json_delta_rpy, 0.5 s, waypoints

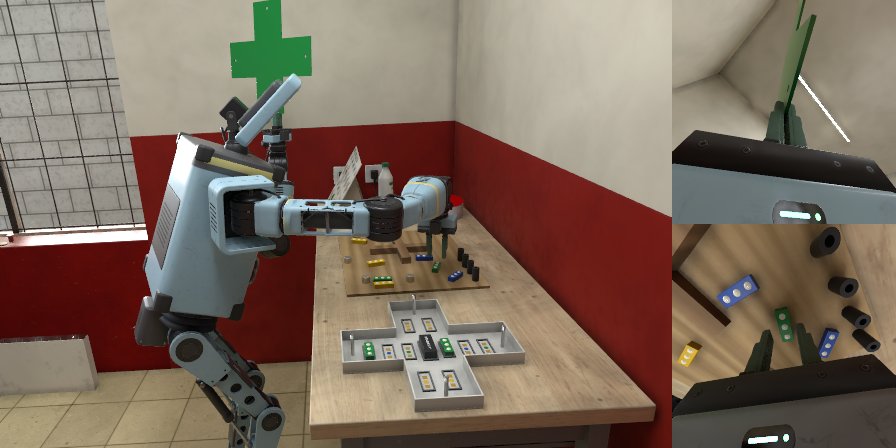R 609 -288 60, 0 -1 -100, 69 -73 0, 33. L 345 343 477, 7 3 100, -87 -49 8, 4. Base. Camera -249 -1416 635, 40 86 -32, 90 -43 -5

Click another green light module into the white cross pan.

{"right": {"position": {"x": -3.1, "y": -5.2, "z": -31.6}}, "left": {"position": {"x": -0.1, "y": -0.5, "z": 1.2}, "rotation": {"roll": 0.2, "pitch": 0.0, "yaw": 0.0}, "grip": 0.00}, "base": {"forward": 0.2, "left": 0.1, "turn_left": 0.0}}
